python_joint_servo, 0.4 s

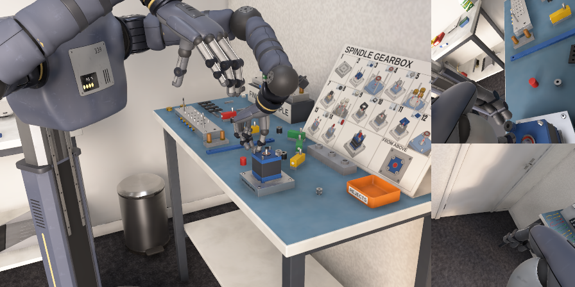R joints 99 43 -67 102 -109 98 -126, 560 -183 384, 0 0 -100, 100 0 0, 96, tips 15 -12 123, 21 106 124, 4 106 125, -13 107 122, -28 104 102. L joints 94 29 -111 83 118 -103 -146, 468 189 111, -1 -1 -100, 96 -30 -1, 18, tips 14 -30 124, 23 -63 125, 6 -63 126, -10 -40 66, -21 -39 60. Torso joints 744. Base. Camera 939 -806 575, -47 80 -38, 87 49 -5
right.servo_j([1.734, 0.750, -1.162, 1.789, -1.897, 1.705, -2.197])
right.gripper.move(0.096)
right.move_thumb(0.015, -0.012, 0.123)
right.move_index(0.021, 0.106, 0.124)
right.move_middle(0.004, 0.106, 0.125)
right.move_ring(-0.013, 0.107, 0.122)
right.move_little(-0.028, 0.104, 0.102)
left.servo_j([1.645, 0.504, -1.932, 1.446, 2.057, -1.791, -2.552])
left.gripper.move(0.018)
left.move_thumb(0.014, -0.030, 0.124)
left.move_index(0.023, -0.063, 0.125)
left.move_middle(0.006, -0.063, 0.126)
left.move_ring(-0.010, -0.040, 0.066)
left.move_little(-0.021, -0.039, 0.060)
torso.move(0.744)
base.move(0.000, 0.000, 0.000)

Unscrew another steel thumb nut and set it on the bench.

right.servo_j([1.732, 0.751, -1.163, 1.790, -1.898, 1.703, -2.197])
left.servo_j([1.647, 0.473, -1.941, 1.477, 1.965, -1.831, -2.683])
left.gripper.move(0.017)
left.move_thumb(0.015, -0.031, 0.124)
left.move_index(0.024, -0.063, 0.125)
